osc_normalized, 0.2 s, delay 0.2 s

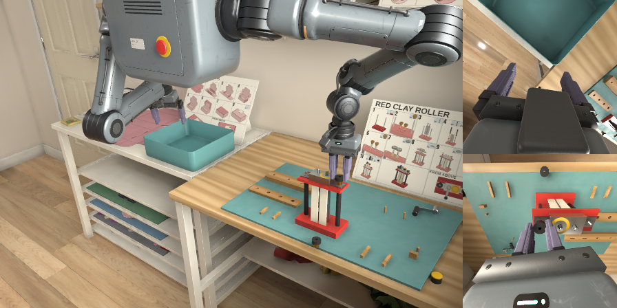R 253 -329 202, 0 0 -100, -18 98 0, 26. L 255 383 227, 23 12 -97, 49 -87 2, 94. Base. Camera -712 -811 783, 66 61 -43, 65 -76 -7

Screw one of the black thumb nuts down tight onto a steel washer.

[-0.003, -0.001, -0.001, -0.001, 0.001, -0.184, 0.22, 0.000, 0.000, 0.000, 0.000, 0.000, 0.000, -1.00, 0.000, 0.000, 0.000]
